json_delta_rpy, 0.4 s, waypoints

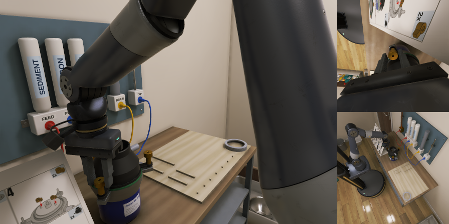R 489 14 174, 1 -2 -100, 90 44 0, 33. Base. Camera 102 226 457, 61 -74 -29, -78 -63 -4

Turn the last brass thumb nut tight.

{"arm": {"position": {"x": -0.2, "y": 0.6, "z": -0.5}, "rotation": {"roll": 0.4, "pitch": -0.1, "yaw": -18.5}, "grip": 0.17}}
